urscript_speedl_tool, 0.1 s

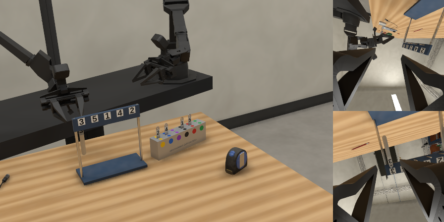R -307 487 1158, 41 34 -84, 90 0 44, 44. L -113 434 1325, -78 24 -58, 59 -1 -80, 50. Camera 647, -2 38 92, 100 5 0

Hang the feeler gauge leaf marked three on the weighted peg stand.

speedl(in_tool([0.000, 0.000, 0.000, 0.00, 0.00, 0.00]), a=5) # right
rq_move(85) # right
speedl(in_tool([0.000, 0.000, 0.000, 0.00, 0.00, 0.00]), a=5) # left
rq_move(63) # left
